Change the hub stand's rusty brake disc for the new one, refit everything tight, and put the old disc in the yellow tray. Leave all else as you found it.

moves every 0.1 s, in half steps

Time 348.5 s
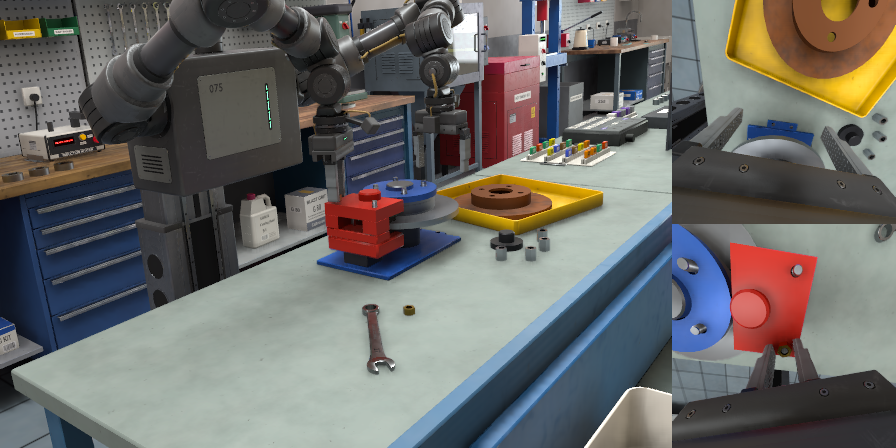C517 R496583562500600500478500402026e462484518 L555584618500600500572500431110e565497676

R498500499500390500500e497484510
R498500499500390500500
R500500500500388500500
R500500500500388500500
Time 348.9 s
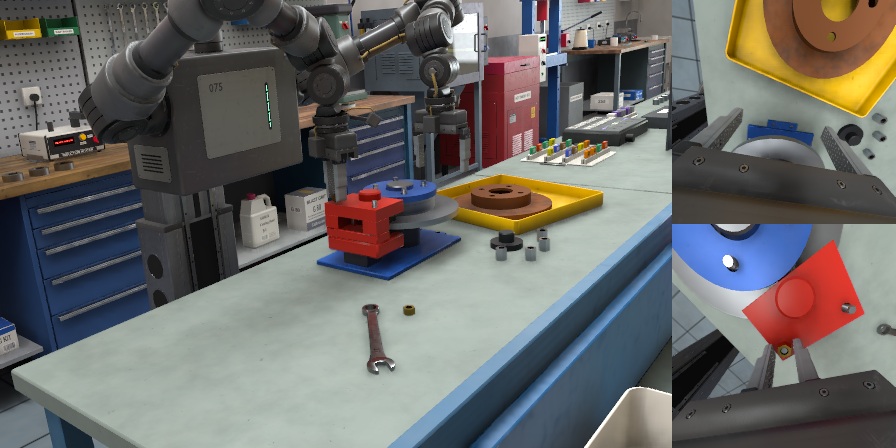C517 R495583562500600500557500418026e461482520 L555584618500600500572500431110e565497676

R500500500500388500500e496486512
R500500500500388500500
R500498500500388500500
R500498500502388501500e496486512
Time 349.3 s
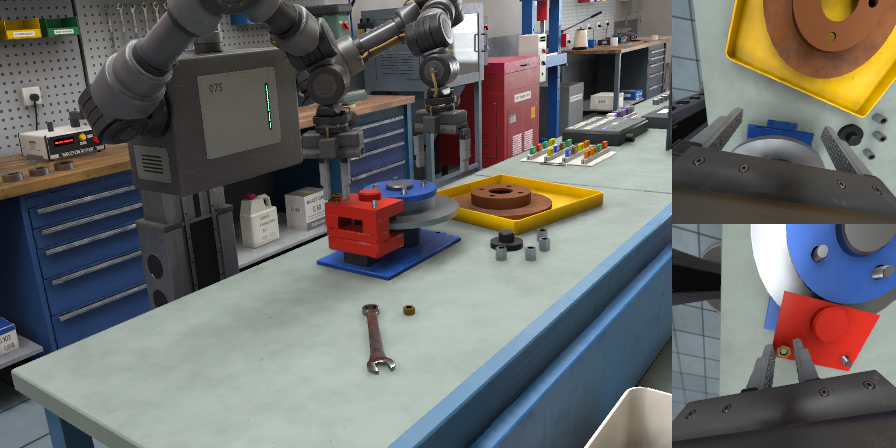C517 R495583562500600500599500488026e460479522 L555584618500600500572500431110e565497676

R500500500500390500500
R500500500500398500500
R500500500500416500500
R500500500500450500500
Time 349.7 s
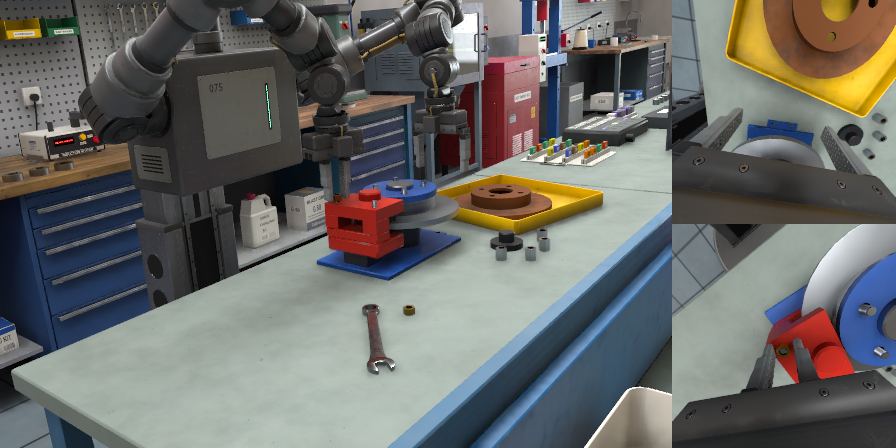C517 R496583562500600500582500558026e460477525 L555584618500600500572500431110e565497676

R498500499500482500500
hold
R500500500500500500483
hold
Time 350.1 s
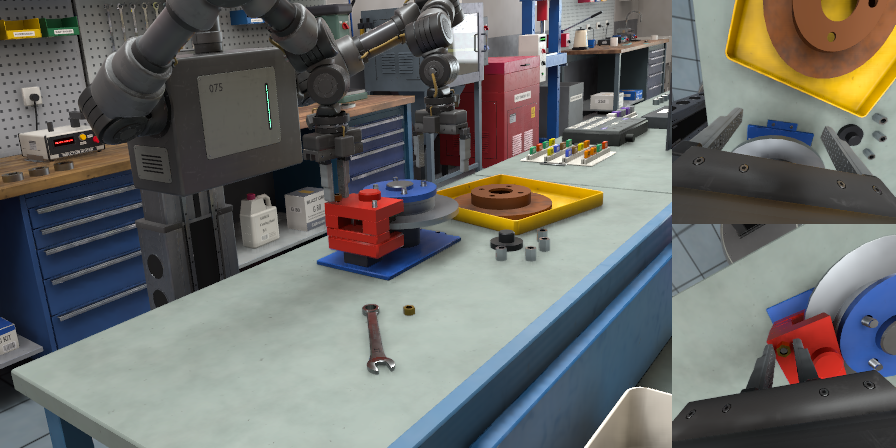C517 R495583562500600500577500564026e460476525 L555584618500600500572500431110e565497676

hold
hold
hold
R502498501500500500493
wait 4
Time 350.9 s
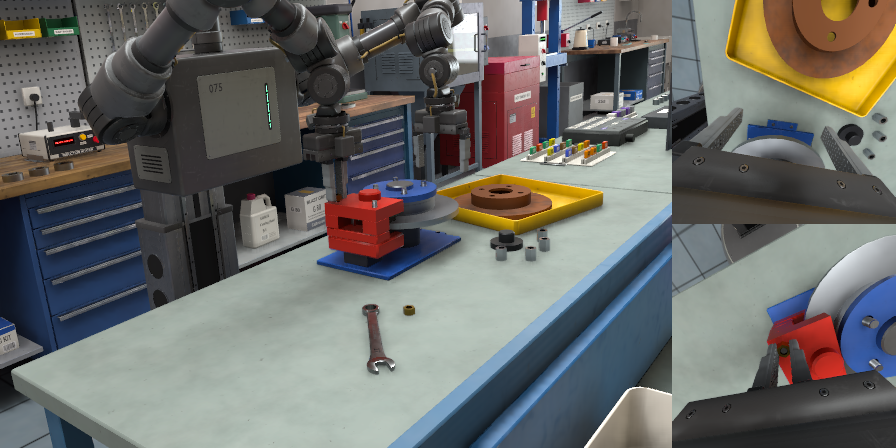C517 R495583562500600500577500564016e460477525 L555584618500600500572500431110e565497676

R502498501501536498500
R502500501501572498500e501504493
R502500501500594500500
R502500501500604500500
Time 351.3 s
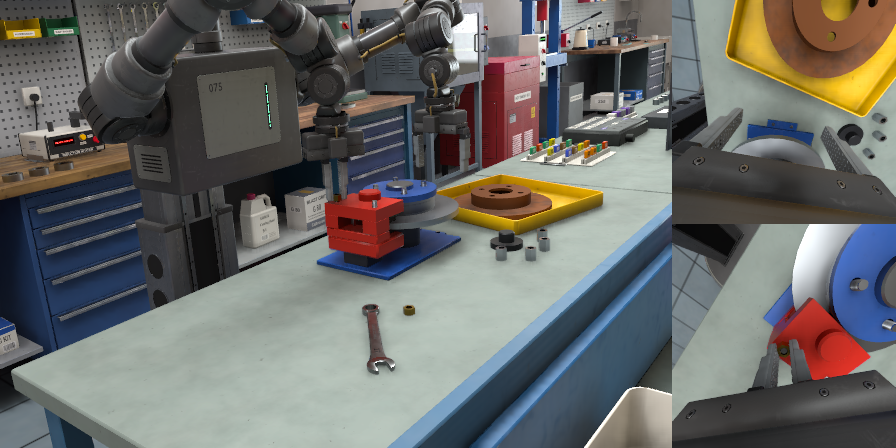C517 R495583562500600500599500516016e460477524 L555584618500600500572500431110e565497676

R502500501500612500500
R502500501500614500500e500510490
R502500501500614500500
R500500500498610499500
